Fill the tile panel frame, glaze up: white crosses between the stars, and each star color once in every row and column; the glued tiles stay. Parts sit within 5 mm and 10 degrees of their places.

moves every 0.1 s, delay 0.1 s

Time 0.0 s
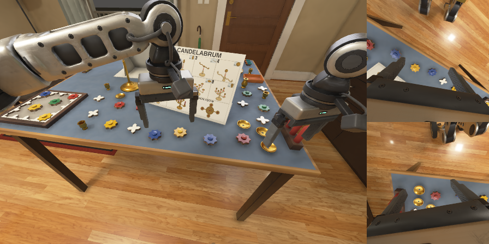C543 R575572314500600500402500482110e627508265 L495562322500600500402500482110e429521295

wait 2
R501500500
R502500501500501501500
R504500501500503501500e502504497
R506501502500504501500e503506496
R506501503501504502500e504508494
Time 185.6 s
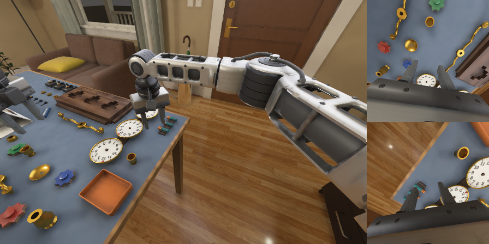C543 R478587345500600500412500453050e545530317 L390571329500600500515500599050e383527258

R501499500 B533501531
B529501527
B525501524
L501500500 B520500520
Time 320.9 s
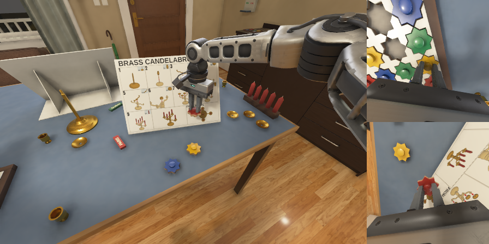C543 R516584364500600500419500559020e568515316 L339604294500600500506500600020e375534233

hold
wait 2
R499499500 L500500500
R497494500 L500493500
R494488500 L502484500
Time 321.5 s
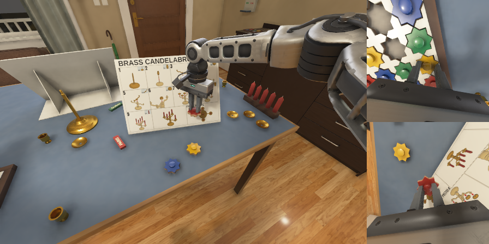C543 R516584364500600500419500559020e568515316 L339604294500600500506500600034e375534233

R490479500 L511476502500501501500
R485471499 L523473505500501500503
R481464499 L537480509500502500500
R480461500 L547490511500502500500
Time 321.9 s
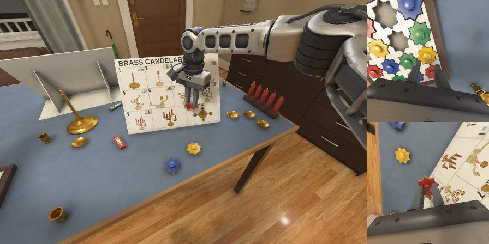C543 R511575364500600500419500559020e564512316 L345595295500600500507500600034e375532230

R481462500e479483494 L552497512500502500500
R483466500 L553499512499502499500
R485471500 L554500512500502499500
R488478500 L554501513500502499500
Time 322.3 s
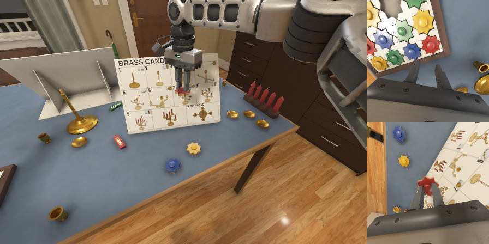C543 R503559364500600500419500559020e555505314 L366592300499600500511500599037e375531229

R492484500 L554501513500503499500
R495490500 L553500512e502499520
R498495500 L553500512500502500500e504499524
L553500513500502500500e505500526
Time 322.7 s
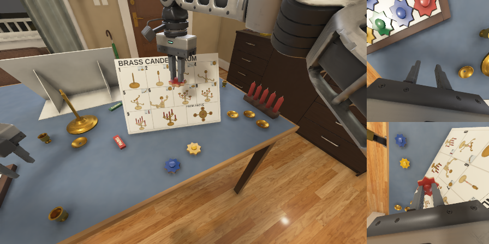C543 R499551364500600500419500558020e549503313 L390592305500600500514500599037e376531235

R500500500 L553500512500503499500
L553500512
L553500512500502500500
L553500512500502500500
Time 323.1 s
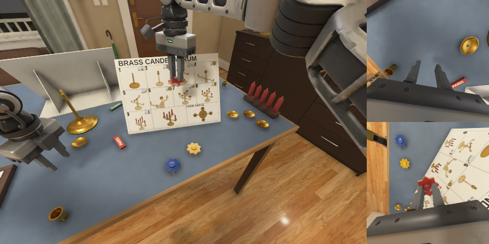C543 R499551364500600500419500559020e549503313 L414592311500600500517500599037e379532248

L553500512500503500500
L553500513e523501539
L553500513500502499500e526500538
L553500512500503499500e529499537
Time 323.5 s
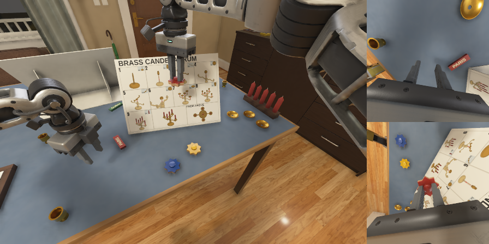C543 R499551364500600500419500558020e549503313 L437592316499600500521500598037e387534265

L552501512
L552499513500502500500
L553499512500502500500
L553500512500502500500
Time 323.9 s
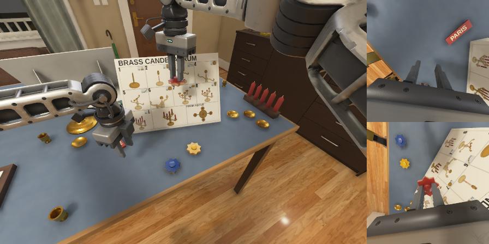C543 R499551364500600500419500559020e549503313 L461592322499600500524500597037e402534281

L553500512500503499500
L553500512
L553500512501502500500
L553500512501503500500
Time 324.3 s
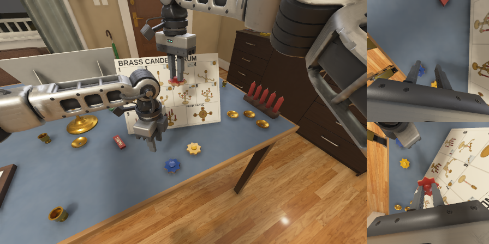C543 R499551364500600500419500559020e549503313 L484592327500600499527501596037e422535293

L551502512
L547504512501502499500
L537509509501502500500
L526514506
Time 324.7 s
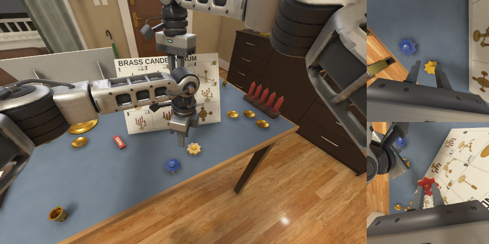C543 R499551364500600500419500559020e549503313 L507593332500600500530501595037e444535298

L513516504500501500500
L503513502
L499507501
hold
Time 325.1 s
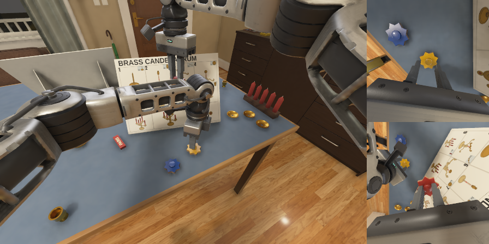C543 R499551364500600500419500559020e549503313 L514599334499600499532501595037e453538298

hold
L500500500
hold
L501502500
L501505500
L501508501500500499500
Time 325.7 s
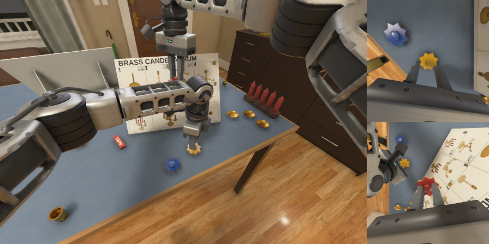C543 R499551364500600500419500559020e549503313 L514600334499600500532501595037e453539298

L501511501
L501512501501500500500
L501510500
L500507500
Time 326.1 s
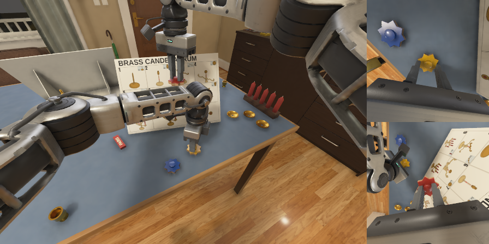C543 R499551364500600500419500559020e549503313 L514604335500600500532500595037e453541297

hold
L500501501
L500501500500500499463
hold
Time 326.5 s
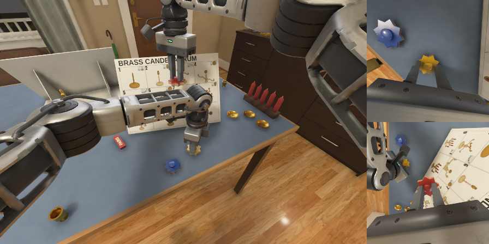C543 R499551364500600500419500559020e549503313 L514606335500600500532500595037e454542297

hold
hold
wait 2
L500492500
L499483500
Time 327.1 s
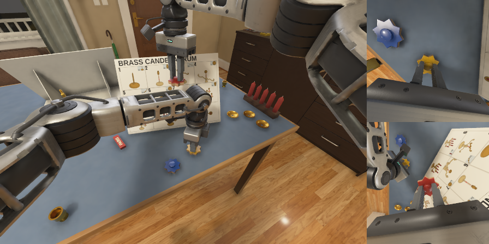C543 R499551364500600500419500559020e549503313 L514606335501600500532499595020e453542297

L494471498500499500500
L487464495
L474467491500499500500
L461476486500498501500
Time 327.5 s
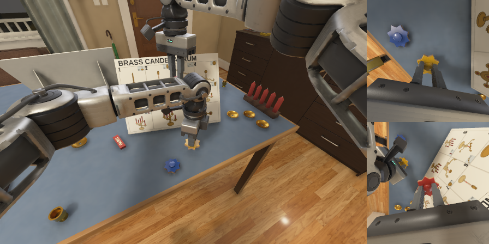C543 R499551364500600500419500559020e549503313 L511595334501600501531499595020e448536298

L453487484
L450496483499499500500
L449500482499498500500
L449500482499498500500
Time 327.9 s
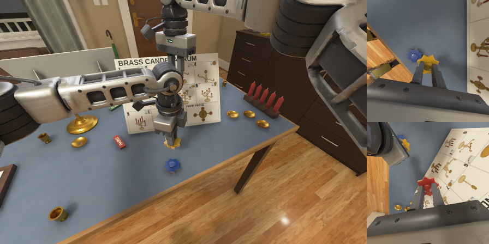C543 R499551364500600500419500559020e549503313 L492588327500600501529499596020e427533295

L449501482
L449501482499499500500
L449501482499498501500
L449501482499498501500
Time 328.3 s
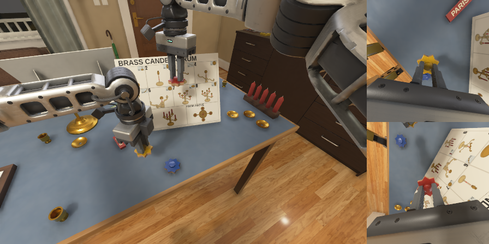C543 R499551364500600500419500559020e549503313 L473588320501600501527499596020e406533284

L449501482499498500500
L449500482e466497460
L450500482500499501500e469496458
L450500482500498501500e473495457
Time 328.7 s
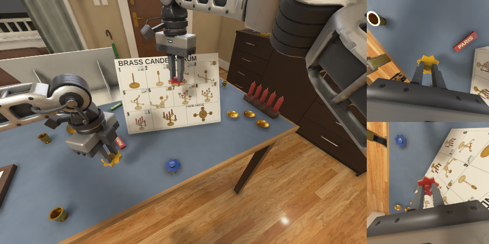C543 R499551364500600500419500558020e549503313 L447589311501600500524500597020e389533268

L450500482
L449499483499499500500
L449500483500498500500
L450500482
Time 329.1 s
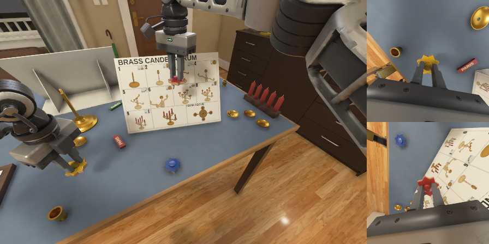C543 R499550364500600500419500559020e549503313 L425587303500600500522500598020e379531248

L450500482500498501500
L450500483
L449500483499499500500
L449500482500498500500
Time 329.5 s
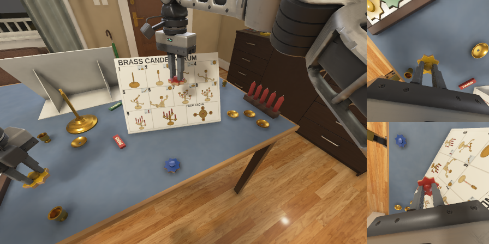C543 R499550364500600500419500559020e549503313 L403588296500600501519499598020e375530229

L450500482500498501500
L450500483500498501500
L450500483
L449499483500499500500
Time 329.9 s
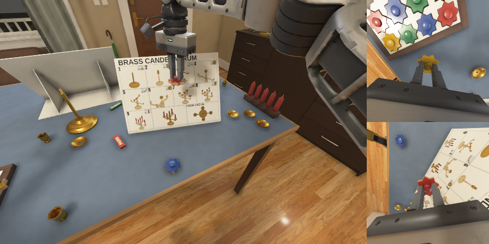C543 R499550364500600500419500559020e549503313 L380588288500600500517500599020e375530216

L449499483500498501500
L450500482500498501500
L450500482
L450500483500498500500
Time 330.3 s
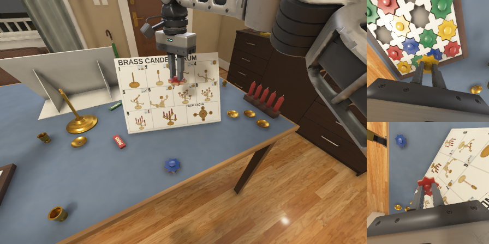C543 R499550364500600500419500559020e549503313 L358588280500600500514500599020e376529210

L450500483
L450501483500499501500
L452502484500499501500
L456505486500498501500
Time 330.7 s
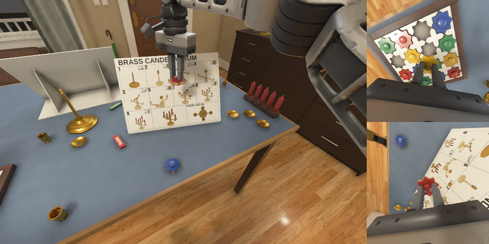C543 R499550364500600500419500559020e549503313 L336588272501600500512500599020e376529212

L466511489
L477516493e499501515
L489516497e499500509
L497513500500499501500e500501504
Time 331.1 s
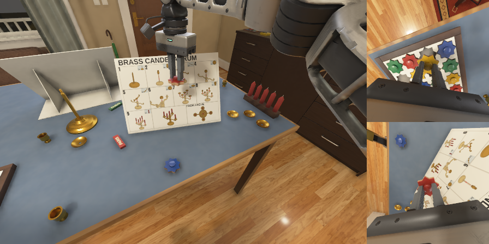C543 R499551364500600500419500558020e549503313 L320593267500600500511500599020e375531220

L500507500e500502500
Le500500501
hold
hold
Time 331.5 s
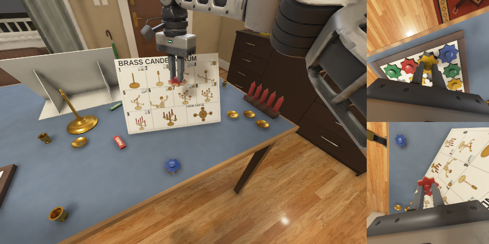C543 R499551364500600500419500559020e549503313 L319597266499600500510500600020e375531221

L500500500
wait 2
L500503500
L500506501
L500508501
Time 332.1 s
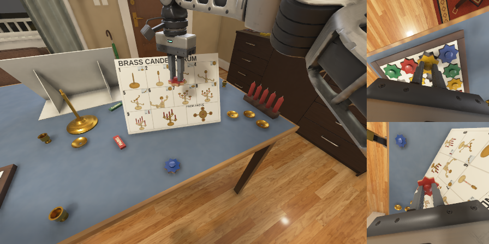C543 R499551364500600500419500559020e549503313 L319597266499600500510500600020e375531221

L500509500
L500509500500501499500
L500508500
L500507500499500500500
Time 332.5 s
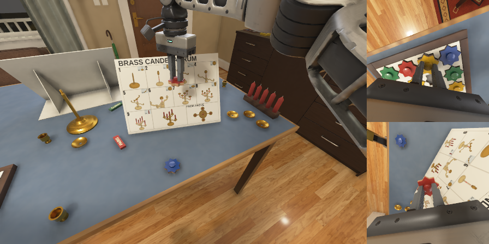C543 R499551364500600500419500559020e549503313 L319601267500600500510500599020e375532222

L500506500
L500505500
L501504500
L501503500
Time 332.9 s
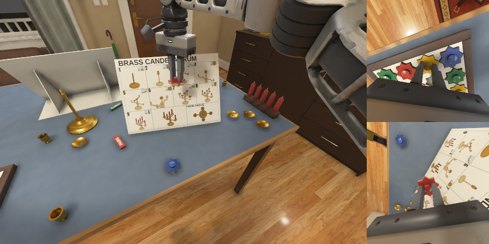C543 R499551364500600500419500559020e549503313 L319604267500600500510500599020e375533223

L500502500
hold
hold
L500502500500500500514
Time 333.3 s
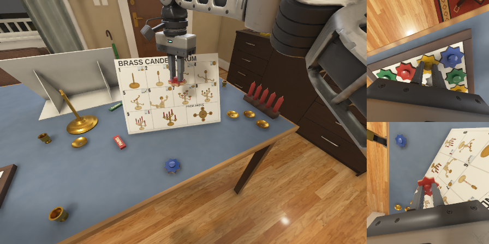C543 R499551364500600500419500559020e549503313 L319604267500600500510500599020e375533223

hold
hold
hold
L500498500
L500491500
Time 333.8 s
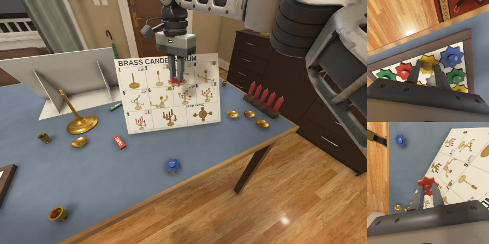C543 R499551364500600500419500559020e549503313 L319604267500600500510500599034e375533223

L505481501500501500500
L514473503500502500500
L526475507500503500503
L540485511500503500500
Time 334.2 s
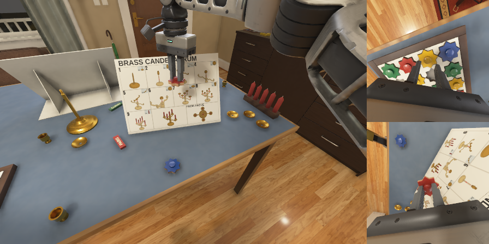C543 R499551364500600500419500559020e549503313 L322597267500600500512500599034e375531219

L548493514500504499500
L550498514500504499500
L551500514500504499500
L551501514500504499500
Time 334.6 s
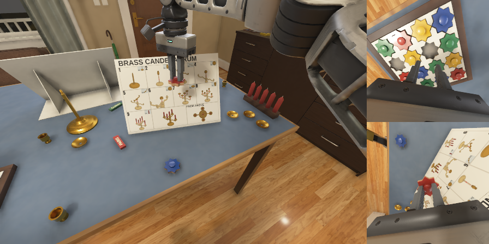C543 R499551364500600500419500559020e549503313 L342592273500600500517500598037e376529210

L551501514500504499500e499502498
L551501515500504499500e498503503
L551500515500504499500e499502507
L551500515500505499500
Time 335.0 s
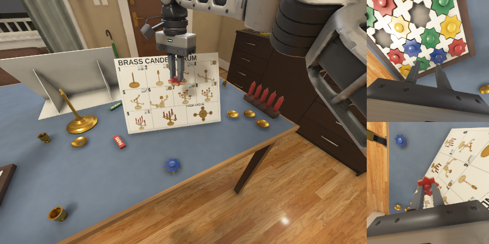C543 R499550364500600500419500559020e549503313 L364592279500600500523500597037e376529208

L550501514500505500500
L551501514500504500500
L551500514500504499500
L550500514500504499500e497503528
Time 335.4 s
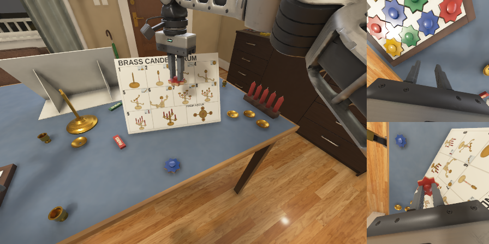C543 R499550364500600500419500559020e549503313 L386592286499600500530500595037e375530215

Re501498499 L550500514499504499500e499500533
L550500515500504500500
L550500515500504500500
L550500513500505499500
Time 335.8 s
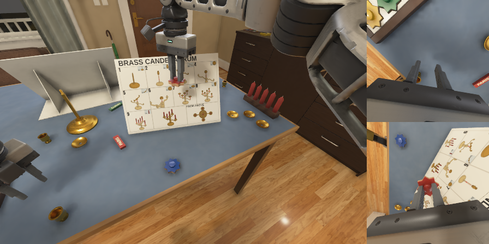C543 R499551364500600500419501559020e549503313 L409592292499600500536500593037e375531229

L550500514500505499500
L550500514500504500500
L551500514500504500500
L551500514500504499500e522503547
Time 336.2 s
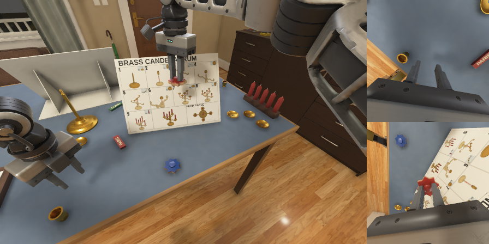C543 R499551364500600500419500559020e549503313 L431592298500600499542501591037e379533249

L550500514500504499500e526501546
L550500514500504500500e530501545
L550500515500504500500e533503542
L550500515501505499500e536502538
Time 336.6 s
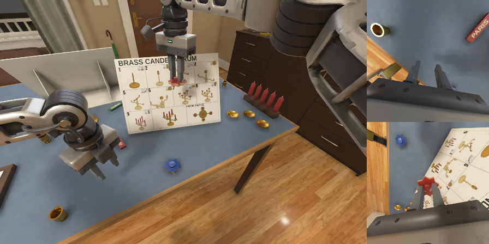C543 R499551364500600500419501559020e549503313 L453592304500600499548501588037e391534270

L550500514501505499500
L550500514500504500500
L549501514500504500500
L546503513501504499500
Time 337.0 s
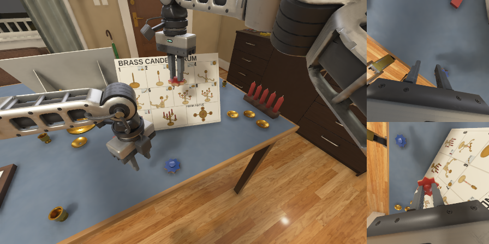C543 R499551364500600500419500559020e549503313 L476592311500600499554501584037e408535286

L539507511501503499500
L528513508500503500500
L517515505
L506513502
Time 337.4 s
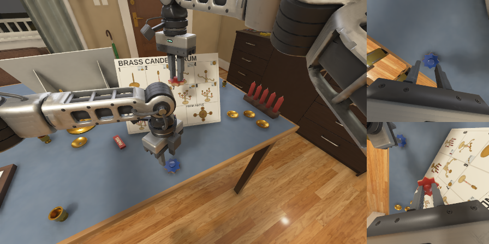C543 R499551364500600500419500559020e549503313 L493596316500600499558501582037e424537293

L501509500
L500504500
L500501500
hold
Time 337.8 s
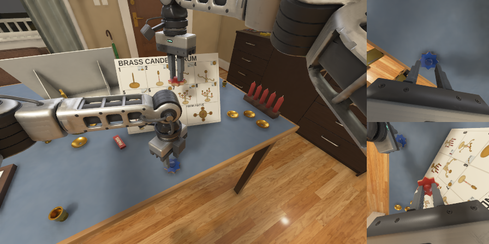C543 R499551364500600500419500559020e549503313 L494600316500600499558501581037e426540294

hold
hold
hold
L499500501
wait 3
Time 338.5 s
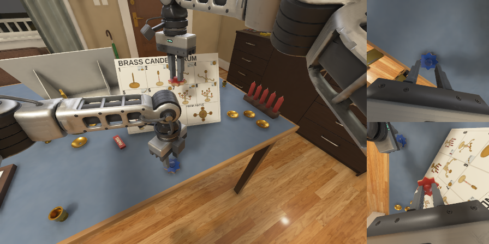C543 R499551364500600500419500559020e549503313 L494600316500600499558501581037e426540294

L500502500
L500506501
L501510501
L501511501
L500510500
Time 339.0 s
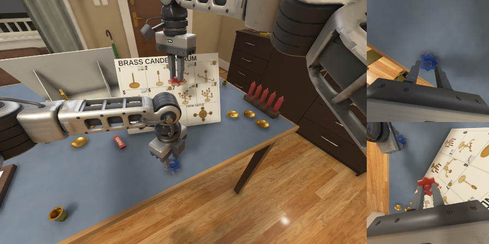C543 R499551364500600500419500559020e549503313 L494602317500600500558501581037e426541294

L500508500
L500505500
L500503500
hold
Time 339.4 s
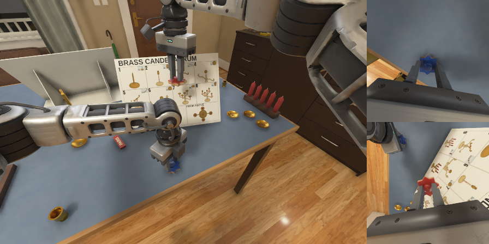C543 R499551364500600500419500559020e549503313 L494606317500600499558501581037e427543293

hold
L500500500500501500463
hold
hold
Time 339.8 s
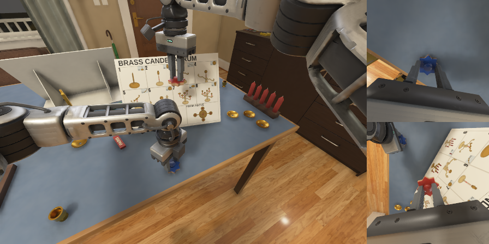C543 R499551364500600500419500559020e549503313 L494606317500600500559501581037e427543293

hold
hold
hold
hold
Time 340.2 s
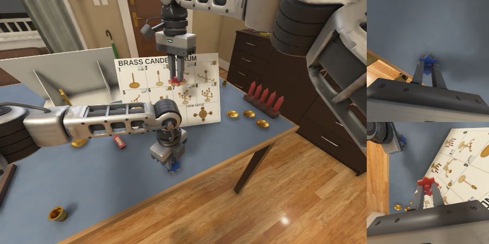C543 R499551364500600500419500559020e549503313 L494606317500600500559501581020e427543293

hold
R496500500 L500494500
R491500500501499500500 L500486500
R487500499 L499476501501502499500
R486500499 L498469503501505499500
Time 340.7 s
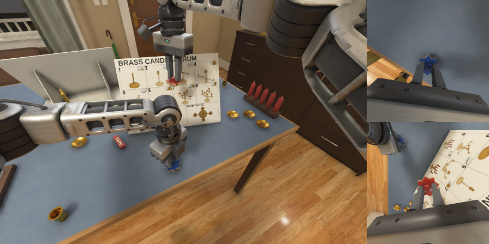C543 R496551364500600500418500558020e547503313 L494602317500600500559500580020e427541294

R488500500 L494466507500507500500
R492500500 L490467511499507501500
R496500500 L488474513500506500500
L489483513500504500500
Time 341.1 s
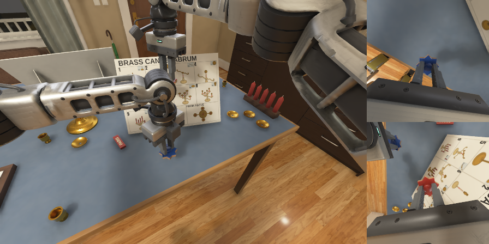C543 R491551364500600500418500558020e541504312 L491588320500600500567500574020e424534294

L491490511500503500500
L493494508500502500500
R500499500
L499499501
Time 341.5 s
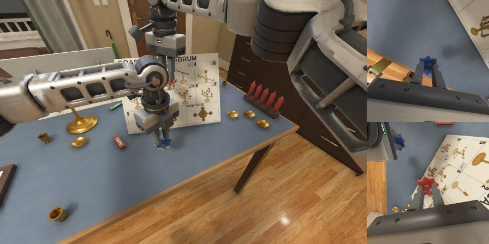C543 R491551364500600501418500558020e541505312 L487584324500600500570500571020e422531293

hold
hold
B499500501
B495500508
B486500520
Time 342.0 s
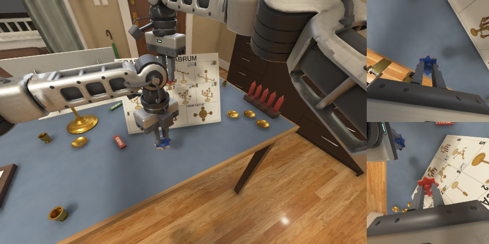C543 R491551364500600500418500558020e541504312 L487584325500600500570500571020e422531293

R499499499500499500500 B475499535
L499499498 B466499548
R499499498 B459498558
R499500499 B454497565
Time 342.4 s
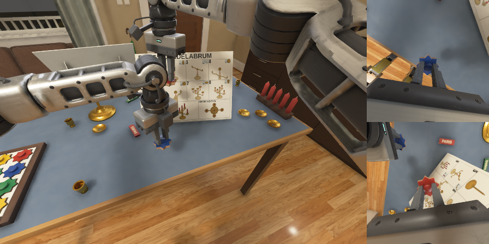C543 R491551364500600500418500557020e542505313 L487584324500600500570500571020e423531297

B450497570
R500499499 L500499499 B449497571
B451497570
R500500501500500501500 B455497565
